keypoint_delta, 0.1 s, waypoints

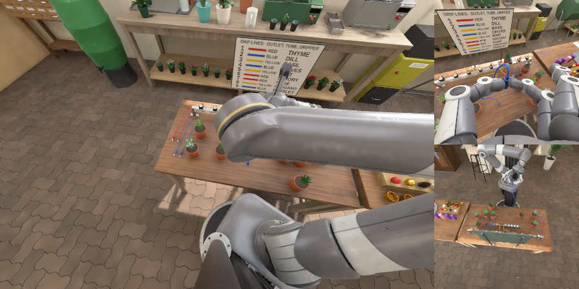R 183 326 312, 50 54 68, 83 -6 -55, 5, tips 0 -15 157, 30 95 176, 0 13 163, -30 94 176. Base. Head 35 61. Camera 858, 0 87 49, 100 0 0

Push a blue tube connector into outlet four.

R498551538502502498494503503t500513492i500500500m500474480 B500500500
